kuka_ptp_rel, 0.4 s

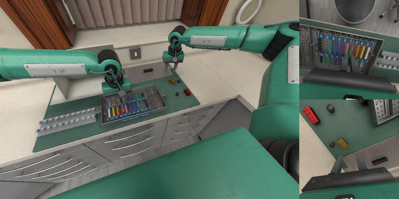R joints 109 52 -113 97 -86 77 -121, 635 -331 92, 12 -3 -99, 27 96 0, 42. L joints 105 20 -102 110 -80 79 -92, 479 2 90, 0 0 -100, 0 100 0, 8. Torso joints 615. Base. Camera 129 -25 501, 60 -20 -77, -31 -95 0

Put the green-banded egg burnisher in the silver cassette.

R: PTP_REL {A1 0.03, A2 -0.08, A3 0.01, A4 0.01, A5 0.01, A6 0.04, A7 0.07}
L: PTP_REL {A1 -2.16, A2 -11.44, A3 0.52, A4 -8.28, A5 -0.08, A6 -0.75, A7 3.35}
L: GRIP(0.0)
